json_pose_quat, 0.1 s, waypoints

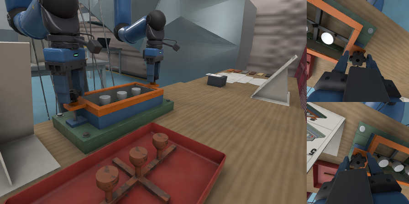R 339 -247 130, 0 0 -100, -44 90 0, 54. L 369 102 131, 0 0 -100, -22 97 0, 54. Base. Camera 754 -464 279, -52 78 -36, 82 57 5
{"right": {"position": [0.339, -0.247, 0.130], "rotation": [0.001, 0.228, -0.974, -0.001], "gripper": 0.054}, "left": {"position": [0.369, 0.102, 0.131], "rotation": [0.001, -0.113, 0.994, 0.002], "gripper": 0.054}, "base": [0.000, 0.000, 0.000]}

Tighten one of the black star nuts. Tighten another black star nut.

{"right": {"position": [0.340, -0.247, 0.129], "rotation": [0.001, 0.433, -0.901, -0.001]}, "left": {"position": [0.369, 0.102, 0.130], "rotation": [0.004, -0.337, 0.941, 0.002]}}
